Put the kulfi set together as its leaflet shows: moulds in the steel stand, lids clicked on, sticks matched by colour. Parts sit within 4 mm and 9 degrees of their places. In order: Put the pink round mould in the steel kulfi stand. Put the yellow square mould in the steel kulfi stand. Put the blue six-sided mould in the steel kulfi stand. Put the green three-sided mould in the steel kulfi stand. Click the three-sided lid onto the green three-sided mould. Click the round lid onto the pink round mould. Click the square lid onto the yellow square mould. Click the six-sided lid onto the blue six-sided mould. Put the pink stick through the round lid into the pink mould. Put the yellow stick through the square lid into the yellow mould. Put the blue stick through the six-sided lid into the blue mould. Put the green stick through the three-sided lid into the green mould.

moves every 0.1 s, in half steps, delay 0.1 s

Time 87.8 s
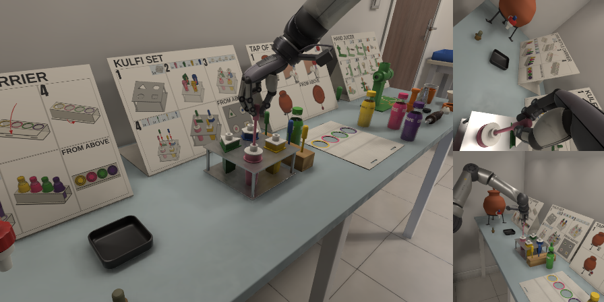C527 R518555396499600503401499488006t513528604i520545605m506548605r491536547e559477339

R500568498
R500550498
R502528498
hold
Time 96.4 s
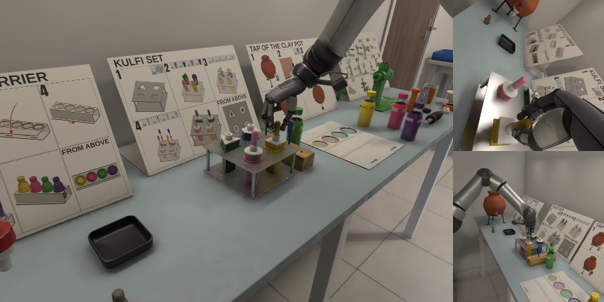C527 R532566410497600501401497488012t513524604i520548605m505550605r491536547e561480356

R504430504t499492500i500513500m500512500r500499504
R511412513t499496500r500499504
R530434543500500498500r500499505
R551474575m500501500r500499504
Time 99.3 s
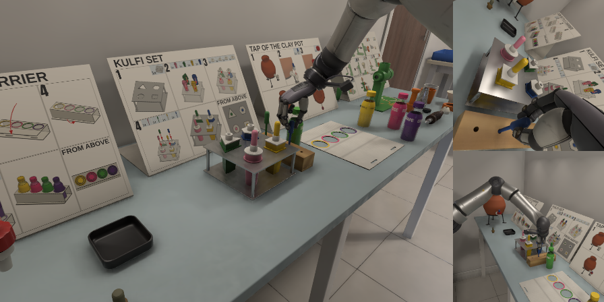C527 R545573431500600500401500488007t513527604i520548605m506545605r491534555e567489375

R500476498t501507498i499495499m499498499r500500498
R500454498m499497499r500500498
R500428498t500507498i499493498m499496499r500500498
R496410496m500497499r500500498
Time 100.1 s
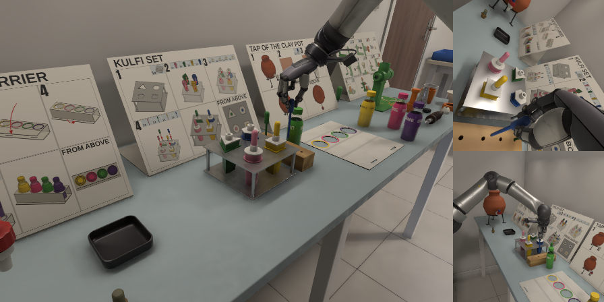C527 R541555430500600500401500488005t512528604i521548605m505543604r491535549e566482367

R386412479500500504500t501509497
R384422478500500504500t501510497r500501499
R405454481
R435488487500500504500i498492497
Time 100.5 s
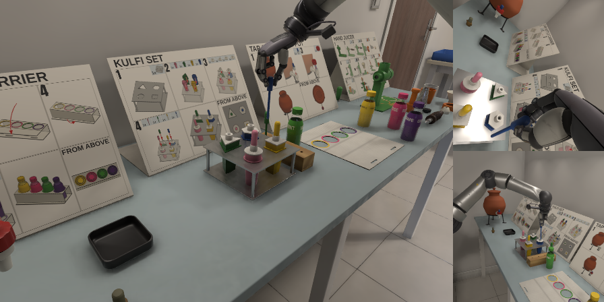C527 R523541427498600500401498488005t512529604i520549606m505544604r491536547e562483362

R467508493t502510497
Ri499491497
hold
hold
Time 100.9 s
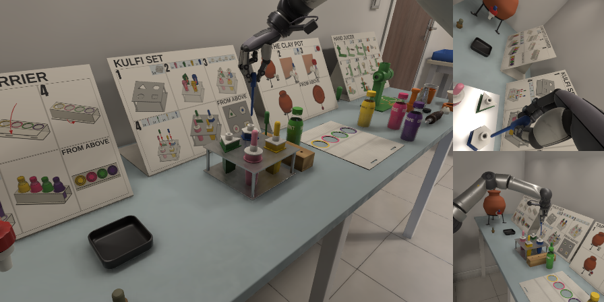C527 R517542426497600500401497488005t512529604i520548606m505544604r491536547e561484362

hold
R502506498496500502500
R502516500492500503500
R504526500490500503500
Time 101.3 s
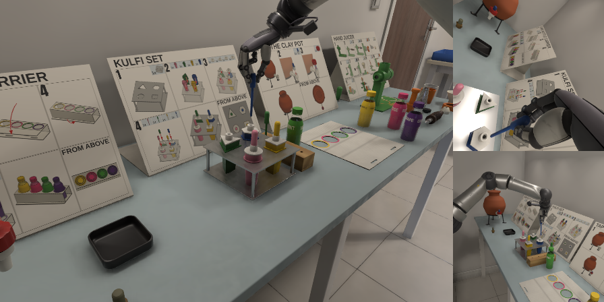C527 R517542426497600499401496488005t512529604i521548606m505544604r491536547e561484363

R504530500
R502534498
R502540496
R500556498e496516516
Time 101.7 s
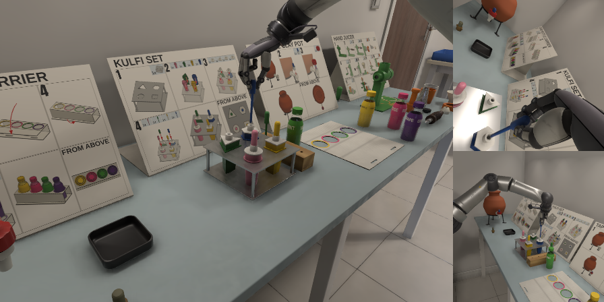C527 R518547426496600495401495488005t512529604i521548606m505544604r491536547e561486365

R500572498
R500582498
R502582498t503511497
R502568498i497491496
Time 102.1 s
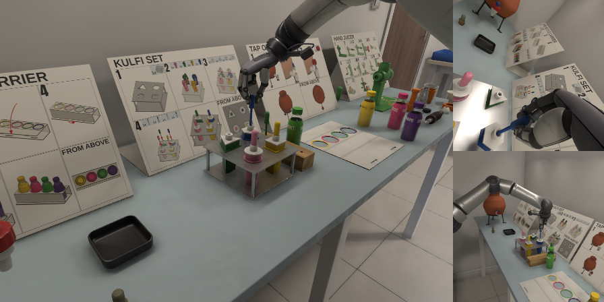C527 R517558426495600495401495488005t512529604i521548606m505544604r491536547e560490368

R502550498500500500500
R500528498
hold
R500502498
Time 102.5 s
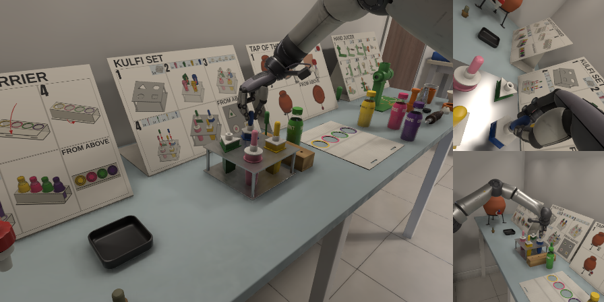C527 R518567426496600495401495488005t512529604i520548606m505543604r491536547e559493370

hold
hold
Rt501505498i499495498m500499500
R500496496t499500500i500500501m500500501
R500494498t500499500i500501500m500502500
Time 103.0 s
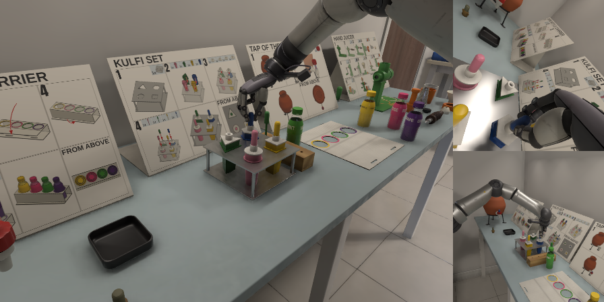C527 R518567426496600495401495488005t512528604i520549606m505543604r491536547e559493370

R500490498t500497500i500503500m500503500
R500474498t500496500i500504500m500504500
R500452498500502500500t500493500i500508499m500511500r500499502
R500418498500512500500t500492500i500510499m500514500r500499504
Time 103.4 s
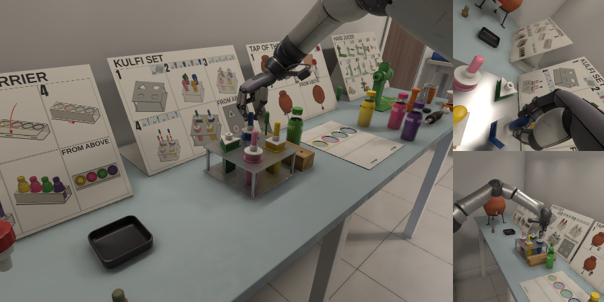C527 R517565426496600494401495488013t512524604i521553606m505547605r491536547e559492369

R504394500502524498500r500499504
R513394511502536496500i499504500m500506501r500499505
R523414528502544496500t501499500r500499504
R537456550502548496500m500501500r500499503
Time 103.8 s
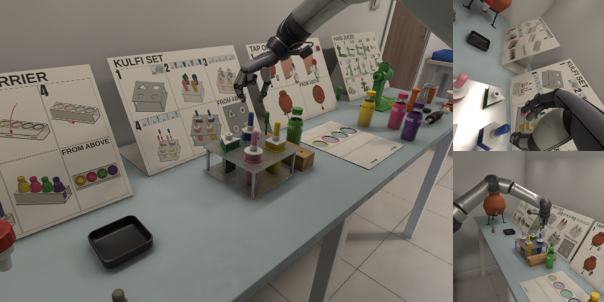C527 R518550427496600496400496501030t512518604i520561605m505560605r491534553e560485363

R546492565502552496500m500501500r500500502
R549520569503552494500
R548534567503552494500
R542552560503548494500
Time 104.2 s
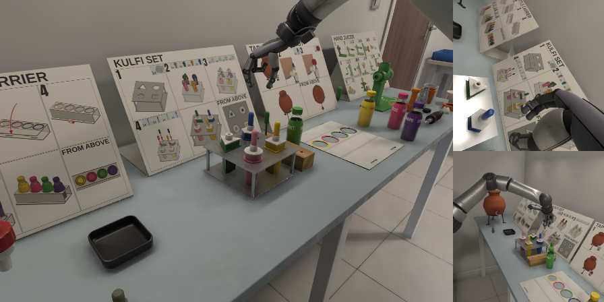C527 R525548437498600498404498528031t513518604i520562605m505561605r491534555e560486364

R537566550502544496500
R527574535502536496500
R516570520502528498500
R507548507502518498500
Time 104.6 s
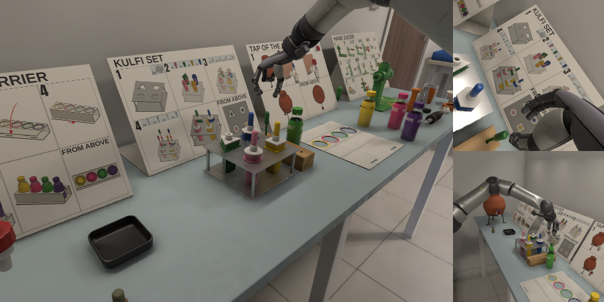C527 R530559445500600499413500549031t513518604i520562605m505561605r491534555e558491367

R504526500
hold
hold
R500498498
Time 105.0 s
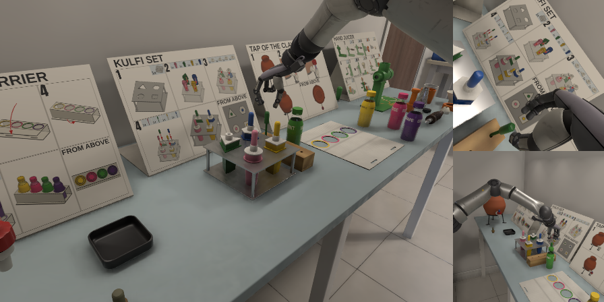C527 R531564446500600500416500554031t513518604i520562605m505561605r491534555e557493367

hold
R500498498t500504500i500496500m500496500
R500508498t500505500m500495500
R500520498t500505500i500495500m500495500e503504508
R500534498t500504500i500495500m500495500
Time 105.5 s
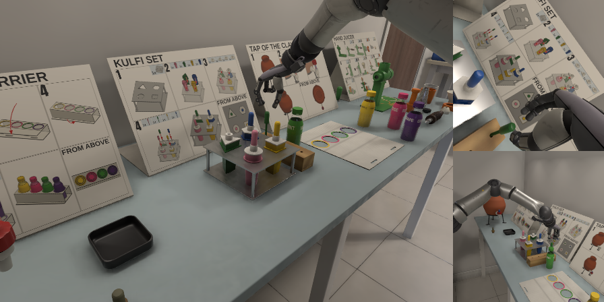C527 R531564446500600500416500554024t513521604i520558605m505557605r491534555e557493367

R502540498t500504500i500495500m500495500
R502538498502500500500t500504500i500495500m500495500
R502532498t500504500i500495500m500495500
R500522498t500504500i500495500m500495500
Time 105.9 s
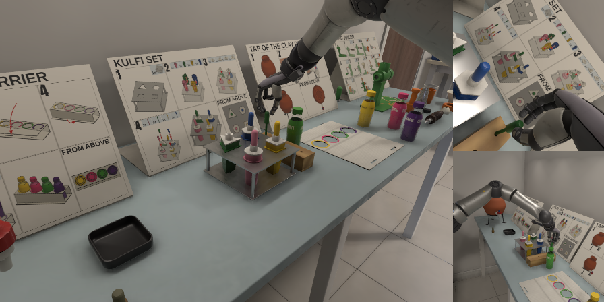C527 R531570446500600500416500554013t513526604i520552605m505551605r491534555e557495369

R500514498t500504500i500495500m500495500
R500508498t499500500i500498500m500499500
Rt500505498i500498499m500499499
Rt501510497i499497498m500497498r500500498
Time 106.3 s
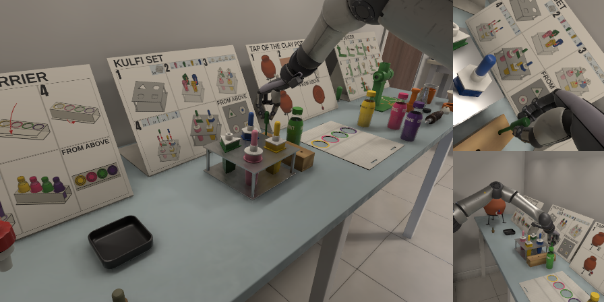C527 R531573446500600500416500554009t513527605i520549606m505548606r491534555e557496370

Rt501512496i499496498m500496498
Ri499495498r500500498
Ri499494498m500495498r500500498
R500496498r500500498
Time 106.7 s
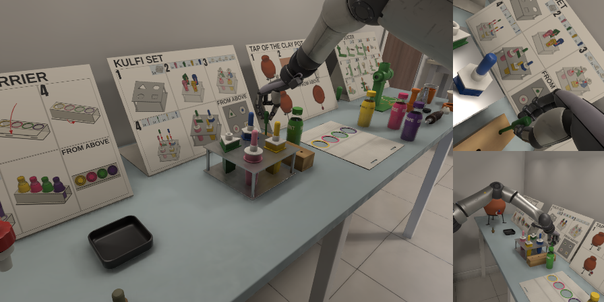C527 R531573446500600500416500554006t513529604i520549605m505548605r491534553e557496370

R500476498r500500498
R500452498
R500424498r500500498
R498406496500498500500
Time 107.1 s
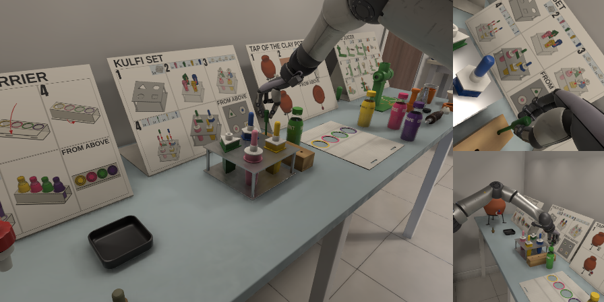C527 R531569446500600500416500554006t513529604i520549605m505548605r491534551e557494368

R490390495500492500500
R475382491500484502500t501510497r500501498
R442398480500476502500
R407422467500470502500
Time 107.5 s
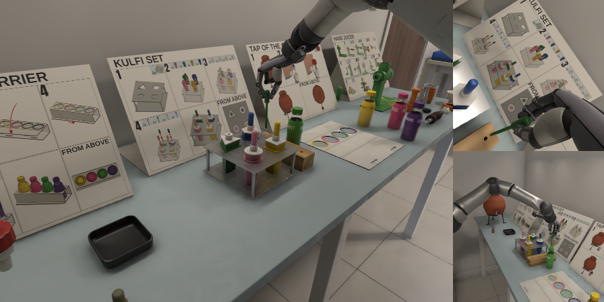C527 R529553446500600500413499550007t513529604i520549605m505548605r491535549e558489365

R387442447502464502500
R383454424502462502500r500501499
R408458398502460502500
R434460375500460504500
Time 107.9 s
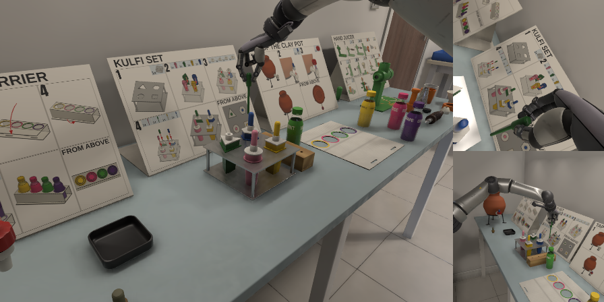C527 R512543438499600501406498533007t513529604i520549605m505548605r491536548e556489361

R459462363500460504500
R475470365500462504500e506454416
R486494394502470502500
R493518427500478500500
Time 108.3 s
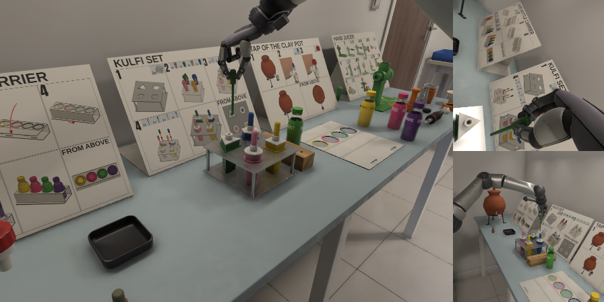C527 R505538417496600501401496512007t513529604i520549605m505548605r491536547e556482348

R498524462500488500500
hold
hold
hold
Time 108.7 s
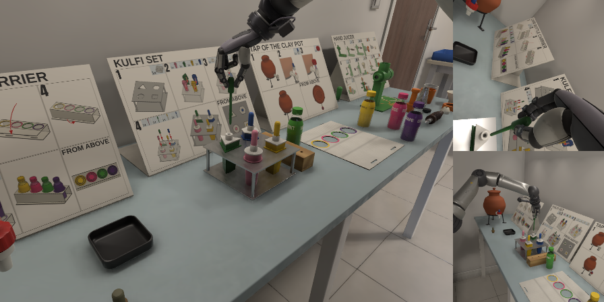C527 R504541411496600500400496505007t513529604i520549605m505548605r491536547e555482345

R500498496
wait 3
R500506498
R500516498498500502500
R500526498
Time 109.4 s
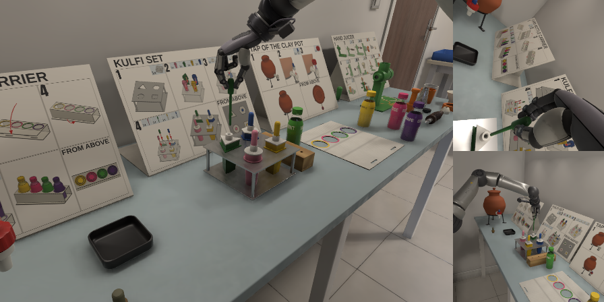C527 R504542411496600500400496505007t513529604i520549605m505548605r491536547e555482345

R502532498
R502534498t502510497
R500540498
R500554496
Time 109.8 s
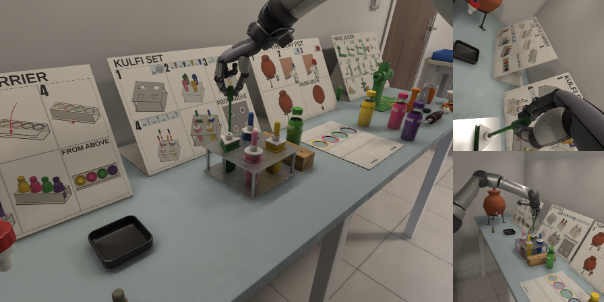C527 R504547411496600499400496505007t513529604i520549605m505547605r491536547e554484347

R500572496
R500582498
R502584498
R502568498
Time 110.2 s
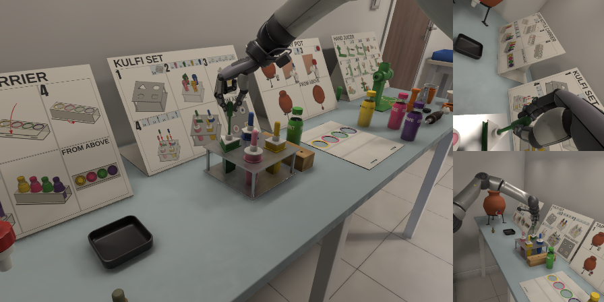C527 R504558411496600499400496505007t514529604i520549605m505547605r491536547e552487349

R502550496
R502528496
hold
R500504498
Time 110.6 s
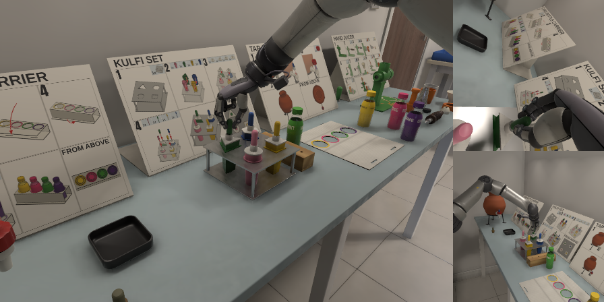C527 R504566411496600499400496505007t514529604i520549605m505547605r491536547e551490351

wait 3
R500498498t501505499i499497499m500498499
R500496498t499500500i500499500m500499500
Rt500499500i500502500m500502500
R500490498t500498500i500503500m500503500
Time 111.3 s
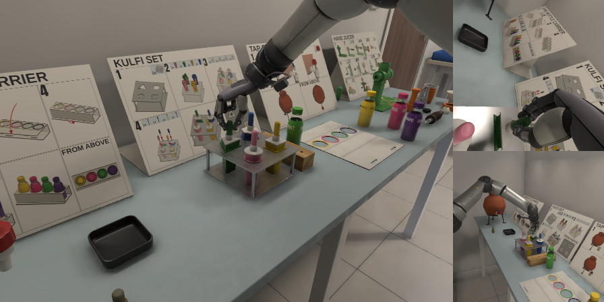C527 R504566411496600499400496505009t513527605i520550605m506548605r491536547e551490351

R500476498t500497500i500504500m500504500
R500456496t500492500i500508500m500510500r500499502
R503424494t500492500i500509500m500511500r500499504
R509398489500500498500r500499504
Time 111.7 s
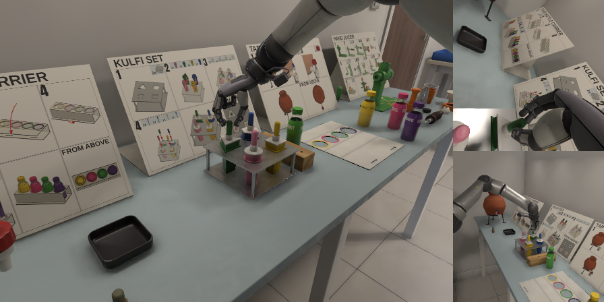C527 R504561411496600499400496505024t513521605i520558605m506558605r491535549e552488349

R527384471502500496500t499497500r500499505
R543388452501500494500r500499504
R548408444501500492500r500499503
R543432452
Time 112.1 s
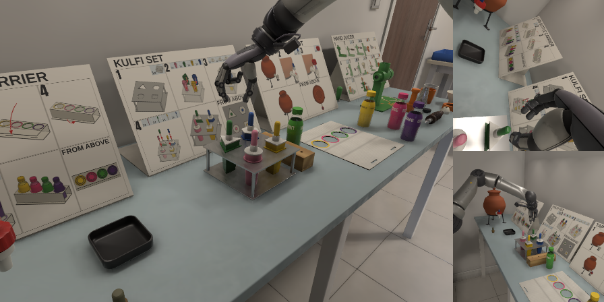C527 R509544405498600500400498505031t513518605i520561605m506561605r491534554e556480340

R529458469r500500501
hold
hold
hold
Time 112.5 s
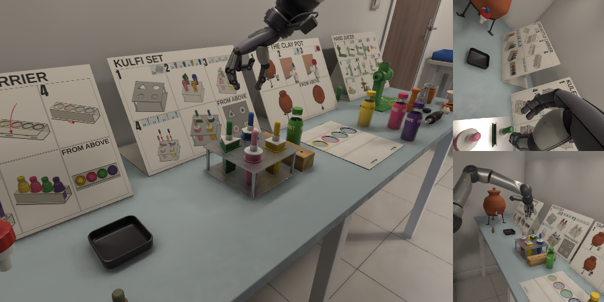C527 R513539402500600500400500505031t513518605i520561605m506561605r491534555e558477335

hold
hold
hold
hold
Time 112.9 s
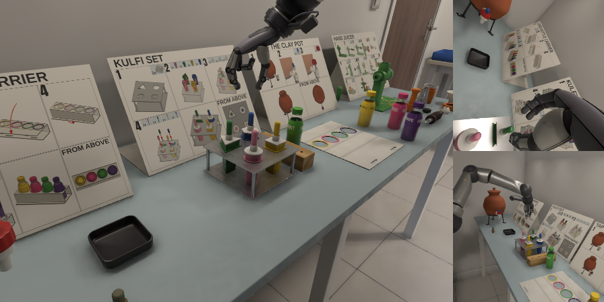C527 R513539402500600500400500505031t513518605i520561605m506561605r491534555e558477335

hold
hold
hold
hold
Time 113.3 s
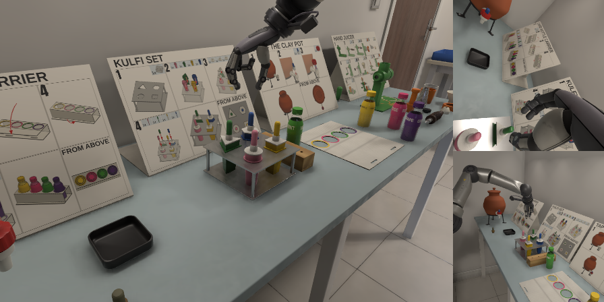C527 R513539402500600500400500505031t513518605i520561605m506561605r491534555e558477335

done
